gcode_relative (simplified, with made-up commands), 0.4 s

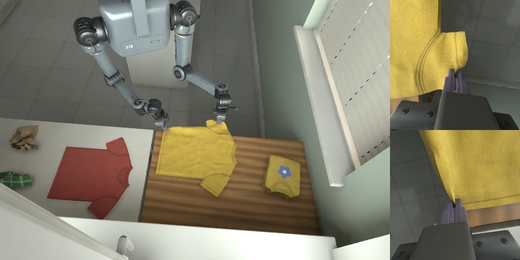R 358 14 807, 11 23 -97, 90 -44 0, 5. L 422 335 807, 0 0 -100, -89 45 0, 4. Base. Camera 1165 -182 2093, -48 23 -84, 36 93 5

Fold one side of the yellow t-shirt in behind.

T1 G91 G1 X-8.5 Y-0.5 Z0.1 A0.0 B0.0 C0.0 S6.7
T2 G91 G1 X-8.9 Y-0.6 Z-0.5 A0.0 B0.0 C0.0 S0.0
